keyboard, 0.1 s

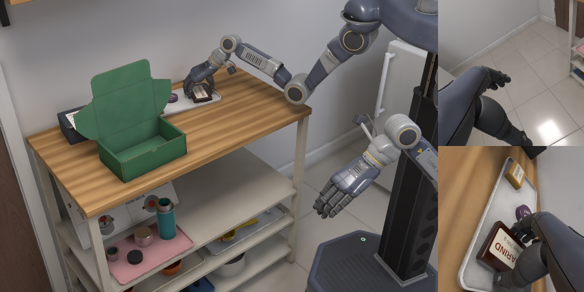R -94 973 1729, -9 97 23, -95 -2 -31, 70, tips 16 5 125, 21 90 126, 4 91 125, -13 90 121, -28 89 109. L 276 857 969, -15 97 17, 85 3 53, 96, tips 15 12 123, 21 -106 124, 4 -106 125, -13 -107 122, -28 -104 102. Base. Camera 994, -1 58 82, 100 2 0

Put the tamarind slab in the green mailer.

R> r9 s2 x15
